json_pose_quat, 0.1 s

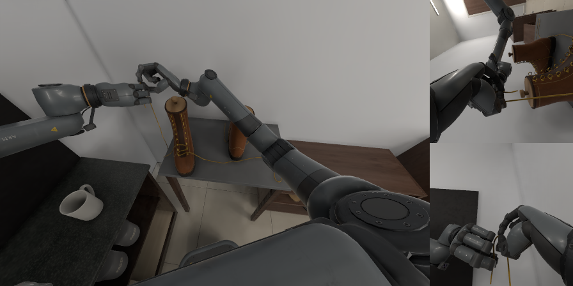R 645 101 394, -5 98 -18, 52 18 83, 0, tips 18 38 108, 24 51 110, 6 45 65, -13 42 58. L 631 93 346, 73 -54 -42, 50 84 -22, 0, tips 17 -39 107, 24 -50 109, 6 -44 72, -13 -40 64. Base. Camera 125 -20 630, 62 -17 -76, -27 -96 0
{"right": {"position": [0.645, 0.101, 0.394], "rotation": [0.194, -0.193, -0.743, -0.611], "gripper": 0.000, "thumb": [0.018, 0.038, 0.108], "index": [0.024, 0.051, 0.110], "middle": [0.006, 0.045, 0.065], "ring": [-0.013, 0.042, 0.058]}, "left": {"position": [0.631, 0.093, 0.346], "rotation": [0.485, 0.164, 0.827, -0.231], "gripper": 0.000, "thumb": [0.017, -0.039, 0.107], "index": [0.024, -0.050, 0.109], "middle": [0.006, -0.044, 0.072], "ring": [-0.013, -0.040, 0.064]}, "base": [0.000, 0.000, 0.000]}

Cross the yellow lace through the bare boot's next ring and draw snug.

{"right": {"thumb": [0.018, 0.043, 0.106], "index": [0.024, 0.046, 0.107], "ring": [-0.013, 0.041, 0.058]}, "left": {"position": [0.630, 0.092, 0.347], "thumb": [0.018, -0.043, 0.105], "index": [0.024, -0.046, 0.106], "middle": [0.006, -0.044, 0.069], "ring": [-0.013, -0.040, 0.061]}}
